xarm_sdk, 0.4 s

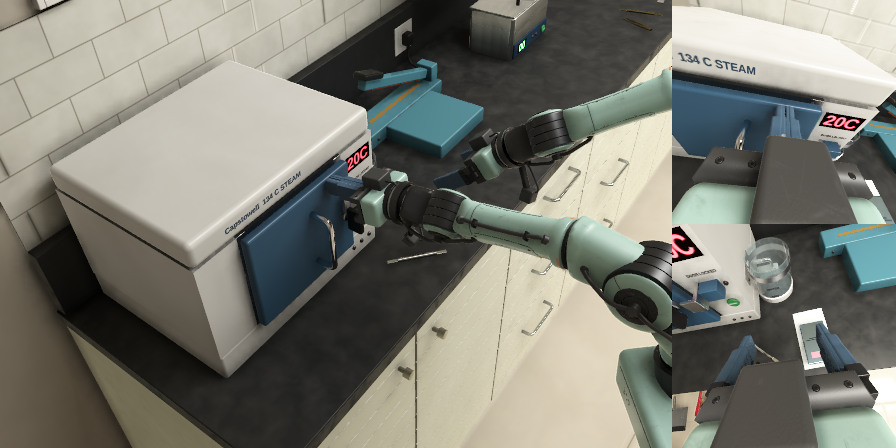R 320 -450 1078, 59 -47 -66, -62 -79 0, 87. L 541 -331 1154, 78 -60 -17, -61 -79 0, 1. Camera 477 570 1871, 6 -74 -67, -100 -1 -8
right.set_servo_cartesian([319.6, -449.8, 1077.5, -179.9, -49.0, -38.3])
right.set_gripper_position(787)
left.set_servo_cartesian([541.2, -330.7, 1154.0, -179.9, -79.9, -37.9])
left.set_gripper_position(5)

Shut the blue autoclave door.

right.set_servo_cartesian([320.9, -451.3, 1076.6, -179.8, -48.9, -38.3])
left.set_servo_cartesian([541.7, -331.0, 1151.6, -179.7, -79.5, -38.4])
left.set_gripper_position(45)
